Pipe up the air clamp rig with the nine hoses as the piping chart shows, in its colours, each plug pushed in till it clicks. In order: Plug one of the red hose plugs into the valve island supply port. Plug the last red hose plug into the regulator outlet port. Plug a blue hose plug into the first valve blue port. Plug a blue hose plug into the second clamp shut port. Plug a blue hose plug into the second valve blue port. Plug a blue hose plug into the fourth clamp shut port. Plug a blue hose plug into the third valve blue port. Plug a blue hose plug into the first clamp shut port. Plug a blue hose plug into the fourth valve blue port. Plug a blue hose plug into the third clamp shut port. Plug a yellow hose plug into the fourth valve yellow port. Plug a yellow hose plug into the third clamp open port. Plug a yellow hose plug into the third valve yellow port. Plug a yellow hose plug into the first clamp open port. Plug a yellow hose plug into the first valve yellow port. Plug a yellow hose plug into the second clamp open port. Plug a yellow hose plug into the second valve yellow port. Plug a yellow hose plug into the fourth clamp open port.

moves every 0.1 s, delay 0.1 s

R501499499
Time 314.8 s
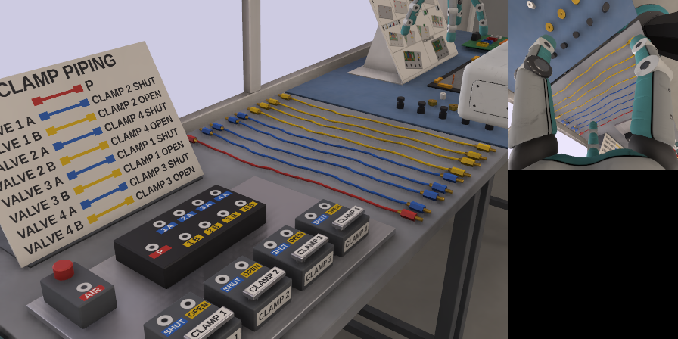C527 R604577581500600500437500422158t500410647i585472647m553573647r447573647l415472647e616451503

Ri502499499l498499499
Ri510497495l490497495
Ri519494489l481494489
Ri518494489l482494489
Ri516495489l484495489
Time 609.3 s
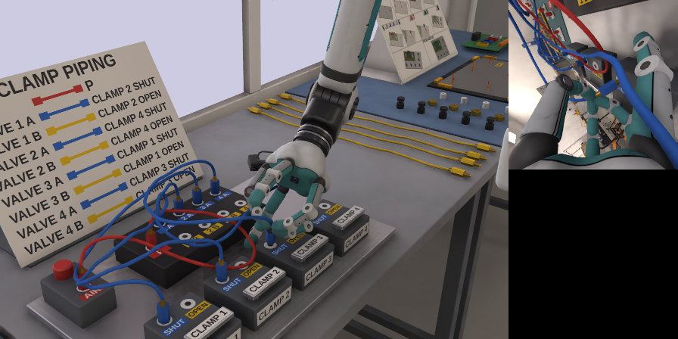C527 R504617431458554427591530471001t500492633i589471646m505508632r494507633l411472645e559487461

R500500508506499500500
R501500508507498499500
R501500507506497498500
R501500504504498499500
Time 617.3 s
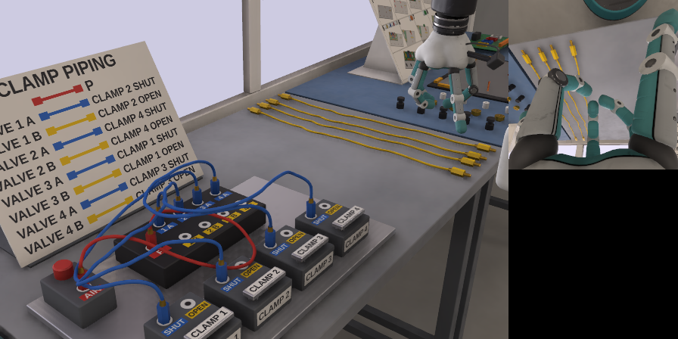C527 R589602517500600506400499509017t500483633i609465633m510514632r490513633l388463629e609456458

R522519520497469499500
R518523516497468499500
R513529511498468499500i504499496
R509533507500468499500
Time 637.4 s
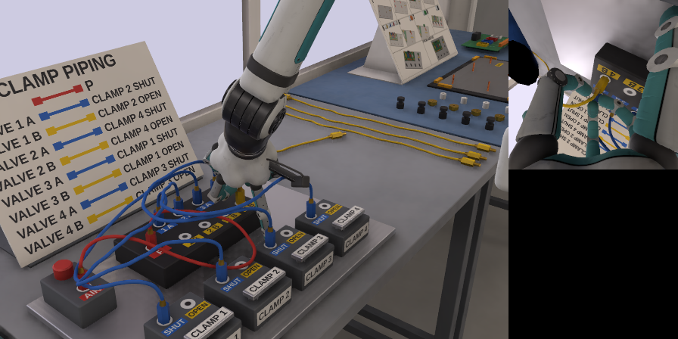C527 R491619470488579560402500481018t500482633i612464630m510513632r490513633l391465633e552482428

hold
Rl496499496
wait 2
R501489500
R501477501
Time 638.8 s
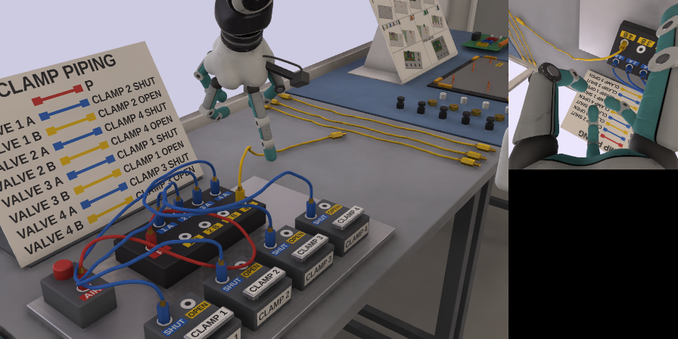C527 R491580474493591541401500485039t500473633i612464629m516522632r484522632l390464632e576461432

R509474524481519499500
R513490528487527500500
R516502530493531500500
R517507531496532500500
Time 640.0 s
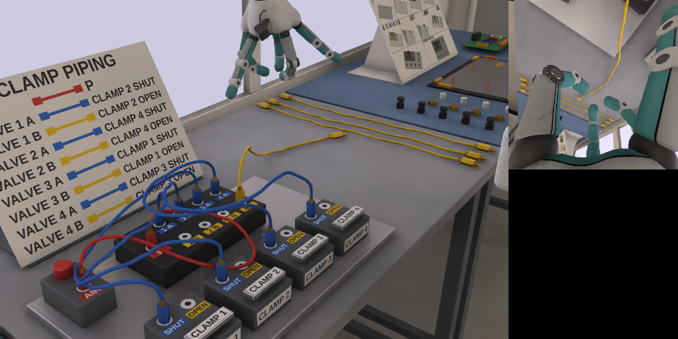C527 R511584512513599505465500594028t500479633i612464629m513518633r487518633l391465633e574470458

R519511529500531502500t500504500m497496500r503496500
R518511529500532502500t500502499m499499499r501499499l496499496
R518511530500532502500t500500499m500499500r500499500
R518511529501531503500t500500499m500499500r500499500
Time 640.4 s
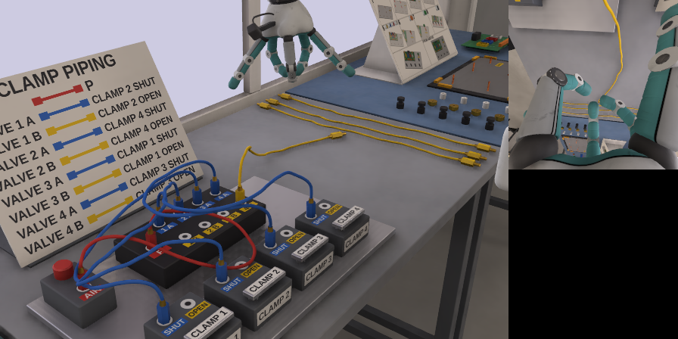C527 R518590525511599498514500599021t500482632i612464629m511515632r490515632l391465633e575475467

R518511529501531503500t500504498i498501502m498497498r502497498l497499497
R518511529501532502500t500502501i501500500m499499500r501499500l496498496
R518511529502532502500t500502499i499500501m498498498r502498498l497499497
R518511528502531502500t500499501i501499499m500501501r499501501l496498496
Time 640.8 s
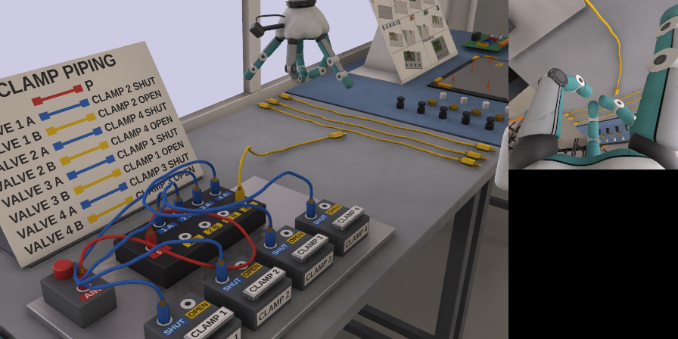C527 R525595538506600495559500581017t500484632i613464629m510513632r490513632l391465633e578479475

R518511528502531502500t500499501
R517512529502532502500r499501501
R517511528503532501500r500500501l496499496
R517511527503531501500
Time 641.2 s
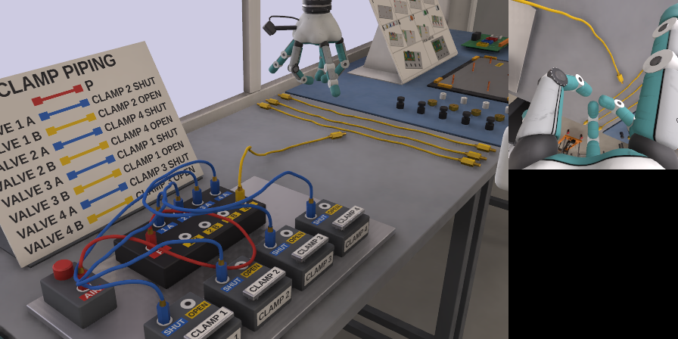C527 R532600551502600496590500543018t500483633i612463629m510514632r490514632l390464632e581484482

R516513525503531501500
R514516523502532500500
R511519518502532500500
R509522514502532500500
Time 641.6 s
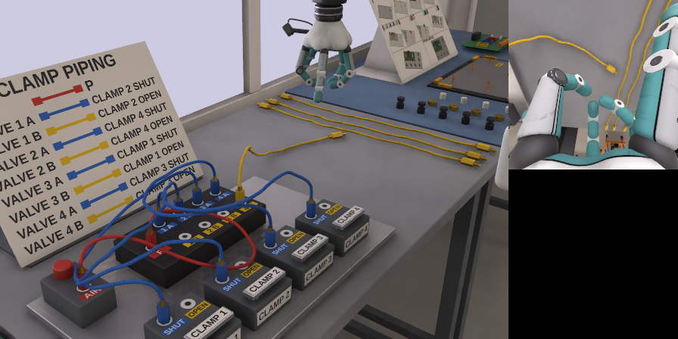C527 R538608562500600499600500495018t500483633i613463629m510514632r490514633l390464632e583491488

R507525510502532500500
R505529506501531500500
R502531502501531500500
R501531500501530500500
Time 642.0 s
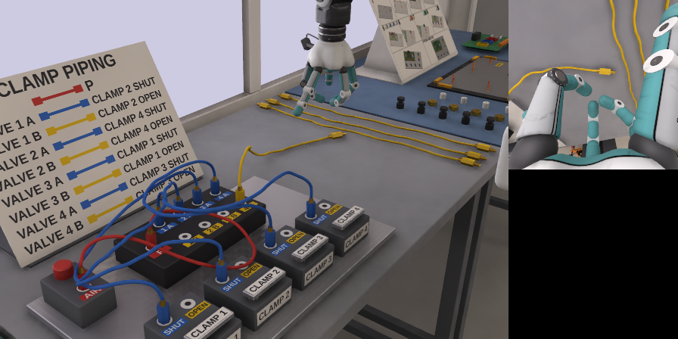C527 R540621565500600500586500449018t500483633i613463629m510514632r490514633l390464632e582499493

R500525499501524500500
R501518499500517500500
R501511498500511500500
R501506499501506500500
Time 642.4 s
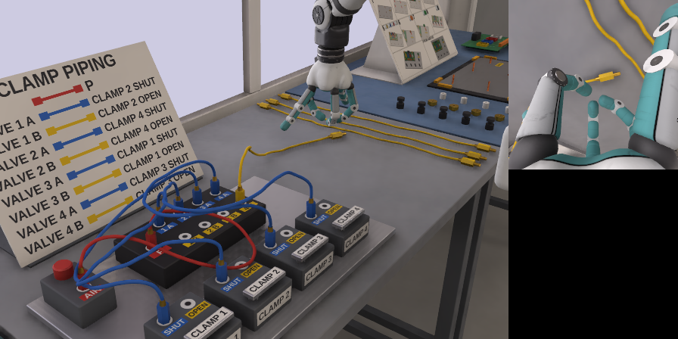C527 R540630565501600500568499426018t500483633i613463629m510514632r490514633l390464632e580505495

R500501499501503501500
hold
R501499499500500500500
hold
hold
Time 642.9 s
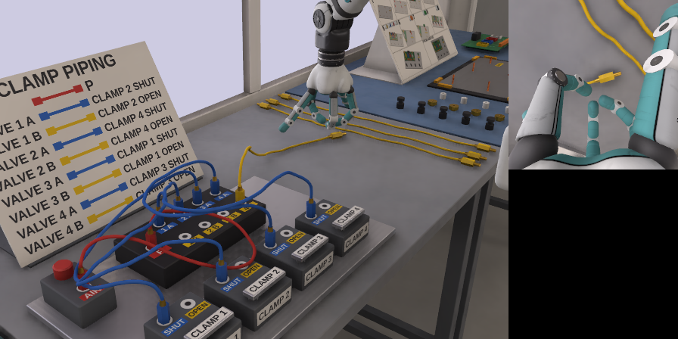C527 R540631565500600500566500425018t500483633i613463629m510514632r490514633l390464632e580505495

hold
hold
R500499499
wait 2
R501505500t500499500m501501500r499501500
R501511501500499500500t500498500m502502500r499502500
R501514502
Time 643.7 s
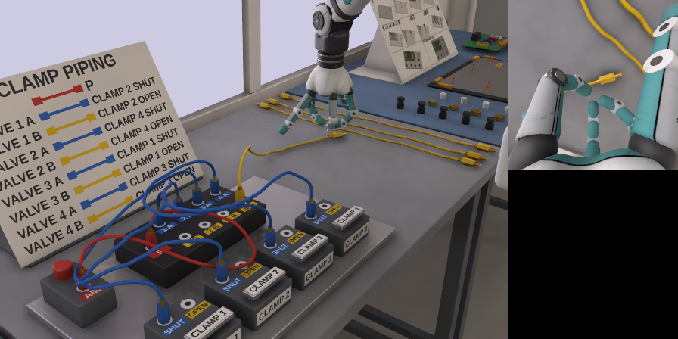C527 R540633565500600500566500425020t500482633i613463629m510515632r490514633l390464632e580507495

R502513502
R502512500
R501509500
R501507499
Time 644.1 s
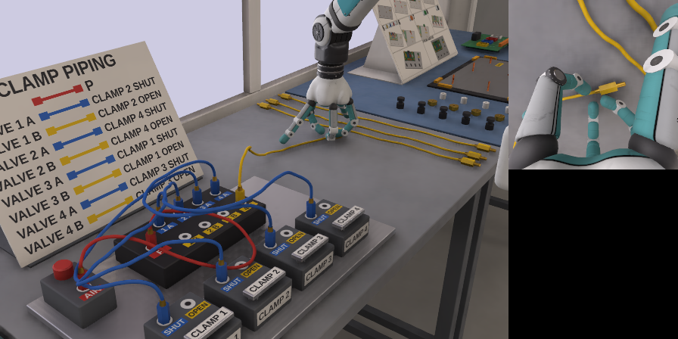C527 R540639566500600500566500425023t500481633i613463629m512516632r489515633l390464632e580512497

R501505498
R501503498
R501502499
hold
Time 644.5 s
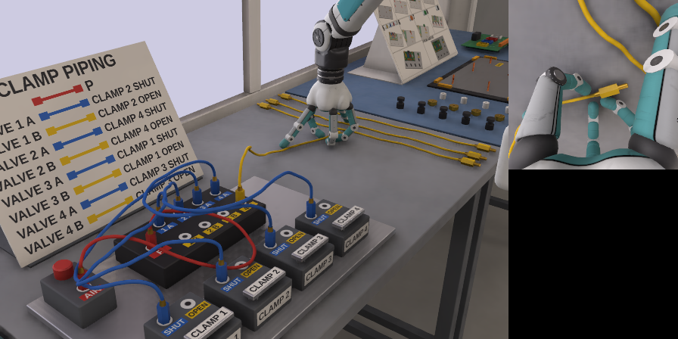C527 R540641565500600500566500425022t500481632i613463629m512516632r489515632l390464632e579513497

hold
Rt500502500m499499500r501499500l497499497
Rt500505500m497496500r503496500
hold
Rt500505500m497496500r502496500
Rt500505500m497496500r502496500
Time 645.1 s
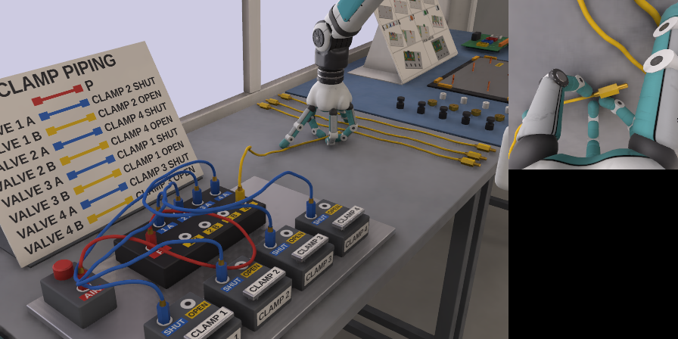C527 R540641565500600500566500425014t500485632i613463629m509513632r492512632l390464632e579513497

Rm497496500r502496500
Rt500505500m497496500r503496500
Rt500505500m497496500r503497500
Rt500505500m499498500r503496500
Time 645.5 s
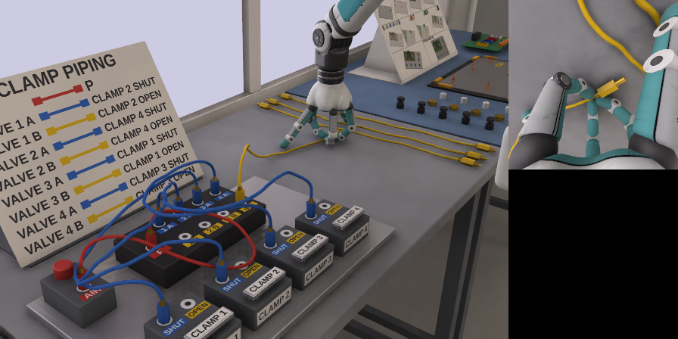C527 R540641566500600500566500425005t500490633i613463629m507509633r493508633l390464632e579513497

Rt500500499m500500499r504496501
Rt500503498m498497498r503498498
Rt500507494i498501502m495493495r505495495l500500499
Rt500512491i494502505m493491493r507493492l503501502
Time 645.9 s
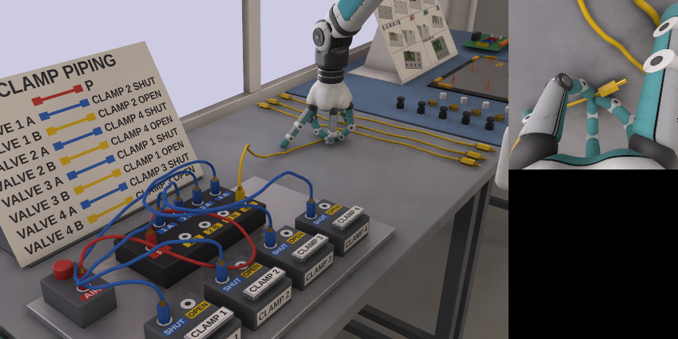C527 R540641565500600500566500425004t500490634i613463629m506509633r493507634l390464632e579513497

Rt500512490i492503507m493491492r507492491l505502504
Ri491503507m494491492l505502504
R501498498i491503507l505502504
R501495498i492502506l505501504
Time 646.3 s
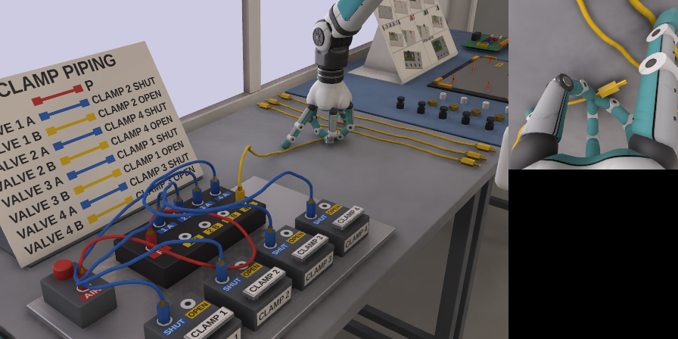C527 R540640566500600501566501425002t500492633i608465634m505508633r494507633l395466636e579512497

R501493498i494502504
R501491498l501500501
R501489499t500510492m495492493r506493493
R501488499t500507495i502499499m497495496r505495496l501500500
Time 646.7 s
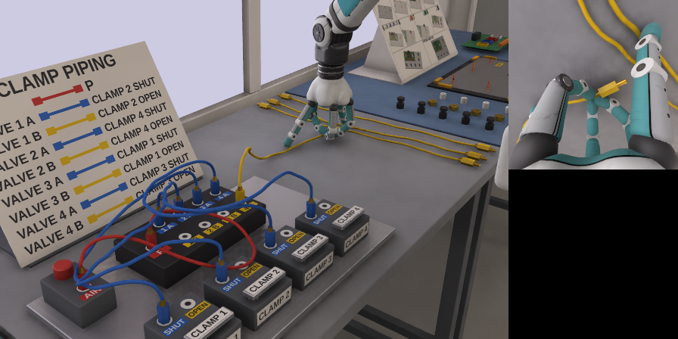C527 R540637565500600500566500425002t500492633i596469642m505508633r494507633l400467640e580509496

R501490499t500506496m497496497r504496496
R500493499l501500501
Rl504502502
hold
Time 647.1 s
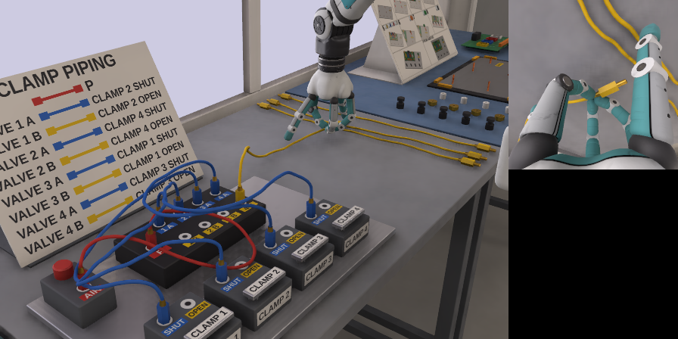C527 R540634565500600500566500425003t500492633i598468642m505508633r493507633l401468640e580508496

R501499500l503501501
Rl504501502
R501497498l505501502
R498489493499499500500
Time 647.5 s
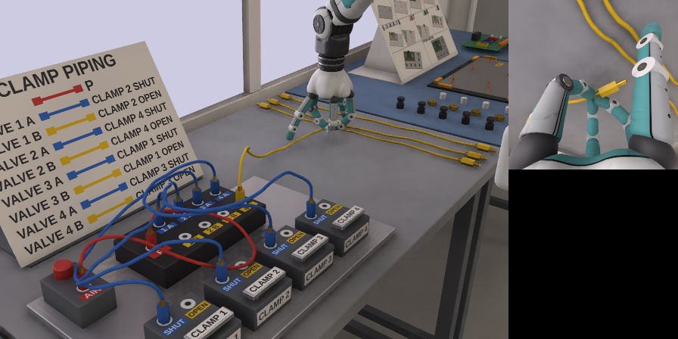C527 R540633565500600500566500425003t500492633i598468641m505508633r493507633l407470643e580507496

R495479488499497501500l504501502
R491467482499496501500
R489459476499495501500
R488455473498495502500m497495496
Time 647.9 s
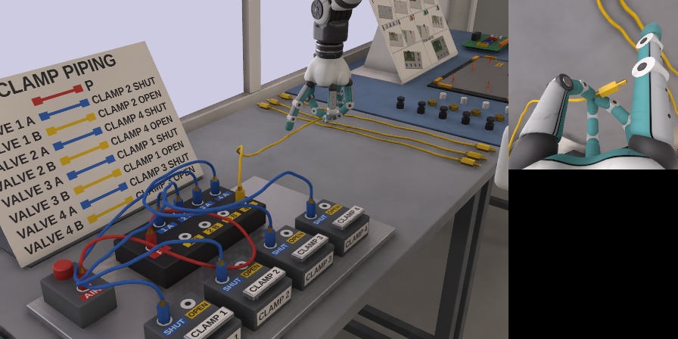C527 R536620558499600499571500429003t500492633i598468641m505508633r493507633l411471645e580495490

R489455472498495502500i502500499
R492456470497494502500t500508494m497494495r505495495
R496458466496494503500t500509493m496493494r506494494
R502462462495494504500t500510492m495492493r506493493
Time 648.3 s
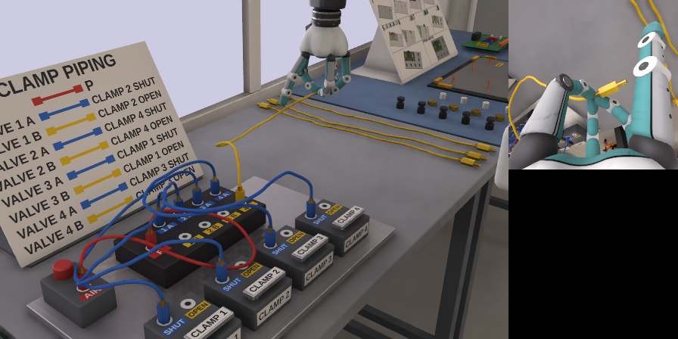C527 R533601544495600495576500435002t500492633i599468640m505508633r493507633l411471645e583479479

R507466458494494504500t500510491m495491493r507492492
R510470456493494504500t500511490m494490492r507491491
R512472456492494505500
R513472456492495505500
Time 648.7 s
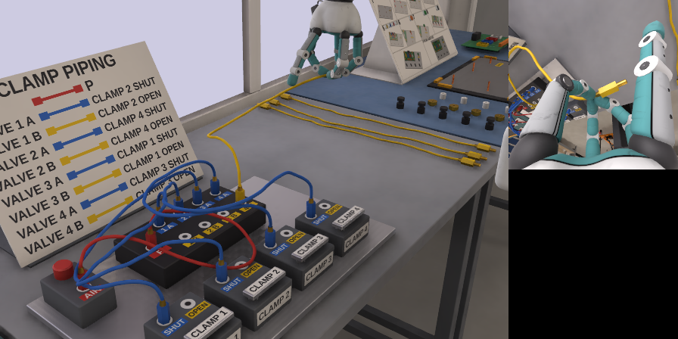C527 R536588525489598485582500443002t500492633i600468640m505508633r494507633l411471645e591466467

R514472455492495505500
R513473455492494504500
R513473455492494504500
R513473455492494504500
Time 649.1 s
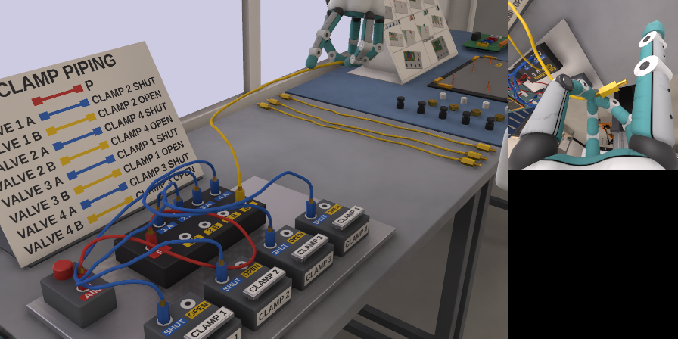C527 R542576505485595474586500450002t500492633i600468640m505508633r494507633l411471645e600456454

R513474454492494504500
R510478452491495504500
R507483451491495504500
R504489449491494504500
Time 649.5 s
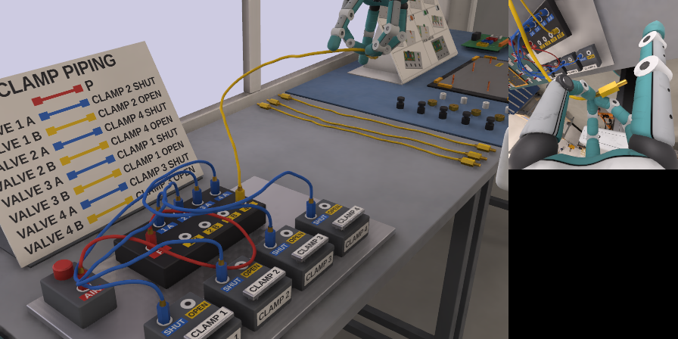C527 R546566483481591462590500457002t500492633i600468640m505508633r494507633l411471645e608450441

R501493447491494504500
R499496447491494503500
R497499447491494503500
R491503449491494503500
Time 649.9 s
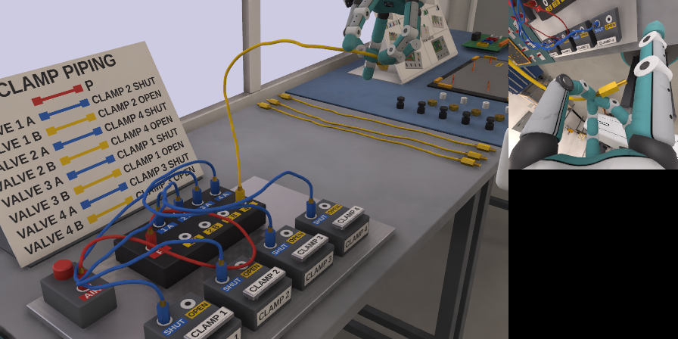C527 R545564459481584449594500465002t500492633i600468640m505508633r494507633l411471645e613448433

R486507453491495505500
R482510465494502512500
R480511478498510520500
R474514485499513522500
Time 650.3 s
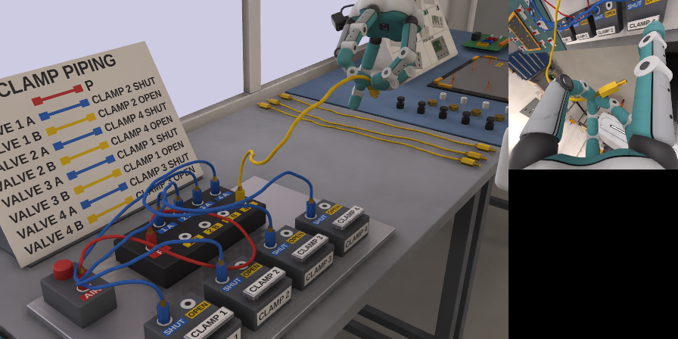C527 R537568443466575444592513463002t500492633i600468640m505508633r494507633l411471645e613448431

R466519488498512520500
R459524491496508515500
R457528492494504510500
R461533493494502507500
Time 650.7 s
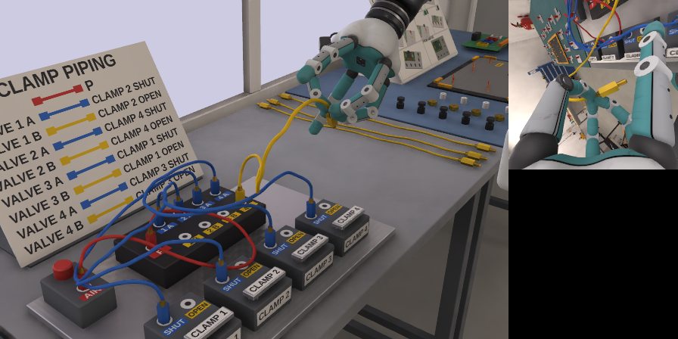C527 R520578437444562445582530451002t500492633i600468640m505508633r494507633l411471645e598452440

R468538494495500505500
R479542497496500503500
R489545498
R497544499499500501500
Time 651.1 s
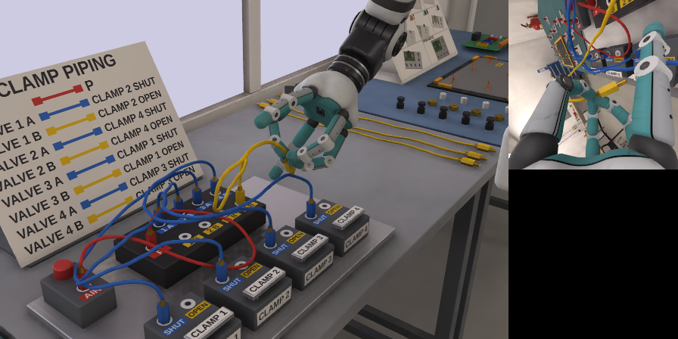C527 R509596435442556441581531450002t500492633i600468640m505508633r494507633l411471645e577465452

R500542500
R501534501t500510492m495492493r507493493
R502524501t500509493m496493494r506494494
R502515501t500508493
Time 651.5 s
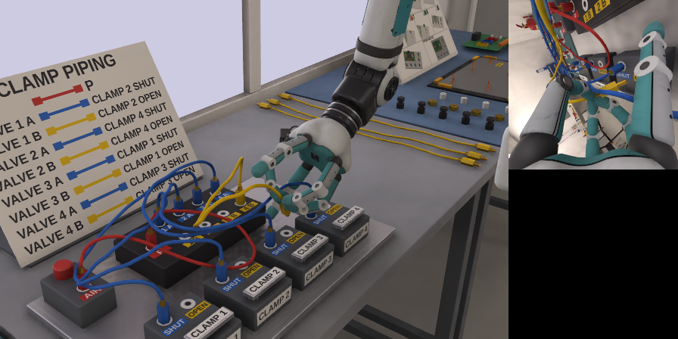C527 R509611435442556440581531450002t500492633i600468640m505508633r494507633l411471645e566477459

R501508500t500509493
R501503500t500510492m495492493r507493493
Rt500511491m495491493r507492492
Rt500511490m494491492
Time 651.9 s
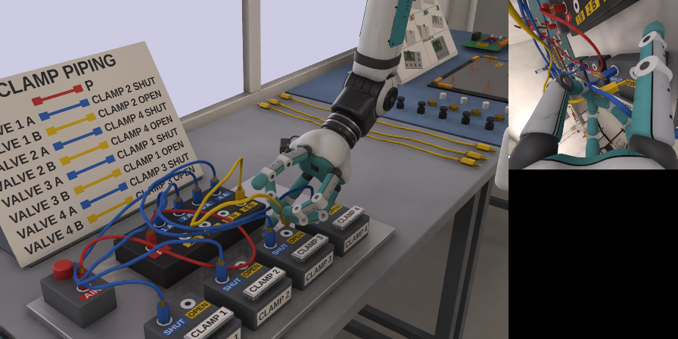C527 R509613435442556441581531450002t500492633i600468640m505508633r494507633l411471645e565479460

hold
hold
hold
R502500501
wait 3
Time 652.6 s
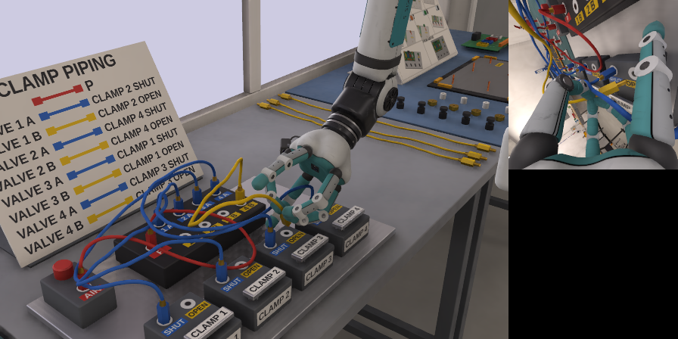C527 R509613435442556441581531450002t500492633i600468640m505508633r494507633l411471645e565479460

Rt500508493m496493494r506494494
Rt500506496i499500500m498495497r504496496
hold
hold
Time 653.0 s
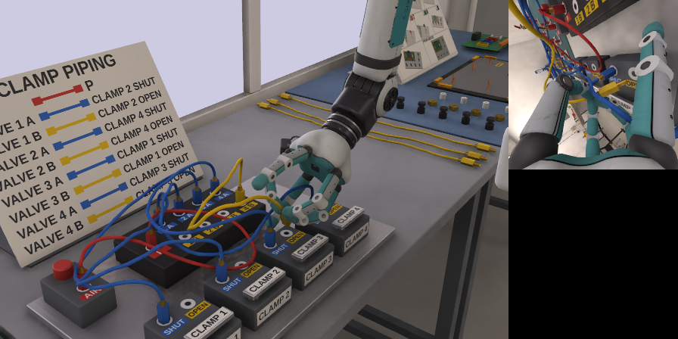C527 R509613435442556441581531450002t500492634i598468641m505508633r493507633l411471645e565479460

Rt500506495i496501502
Ri495502503
R501503504i495502503
R500507508i496501502
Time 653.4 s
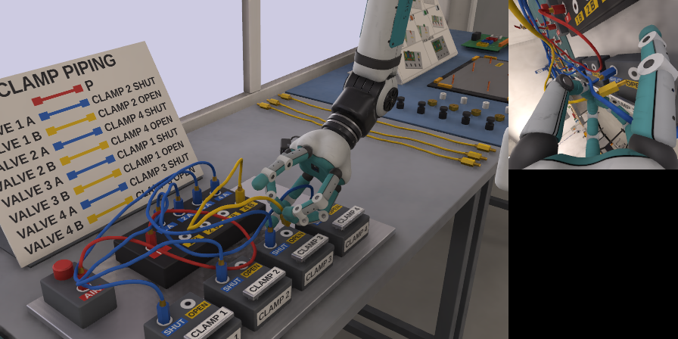C527 R509614436442556441581531450002t500492634i594469643m505508633r493507633l411471645e565480460

R500508505500501500500
R500505498i498501501
R501504494501500500500i498501501
R501504494i498501501
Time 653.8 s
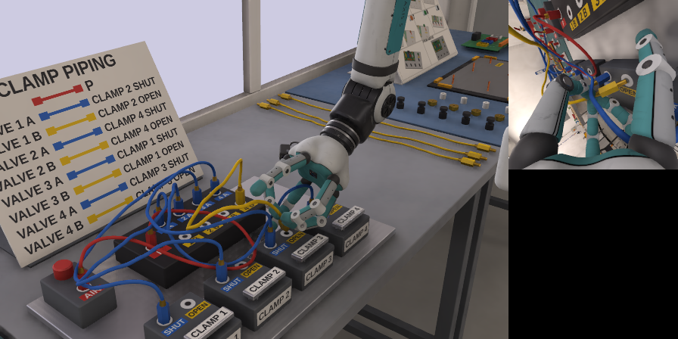C527 R508617436442556441581531450002t500492634i592470644m505508633r493507633l411471645e563482461

R501503497
R502502500i498500501
R502502502t500507494i499500500m497494495r505495495
R502502504t500508493r506494494
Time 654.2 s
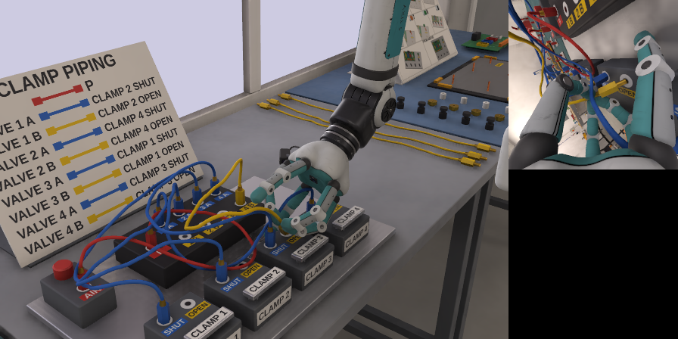C527 R508619436442557442581531450002t500492634i589471645m505508633r493507633l411471645e562483461

R503500505t500509492m496493494r506493493
R503498506t500510491m495492493r507493492
R503498508t500511491m495491493r508492492
R504498508t500512490m494491492
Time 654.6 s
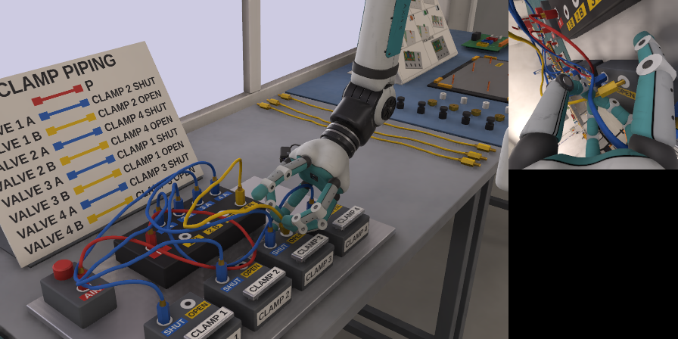C527 R509618437442556441581531450002t500492633i589471645m504508632r493507633l411471645e563483462

R504498508501500500500
R504499508502499499500
R503500508504498497500
R503500508506497496500
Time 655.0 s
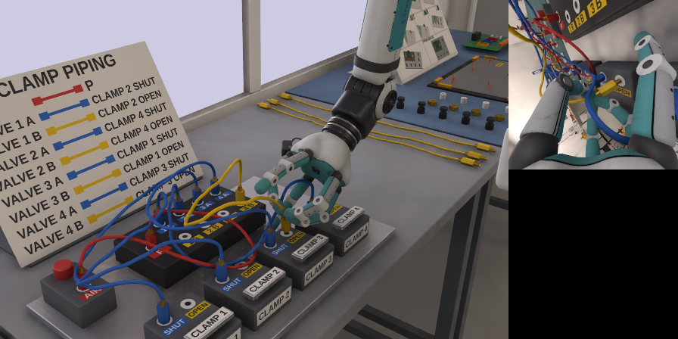C527 R510617440444559442582531452002t500492633i589471645m504508633r493507633l411471645e565481463

R503500507507495494500
R503500508506493491500r508492492
R503500506504494493500
R502501502
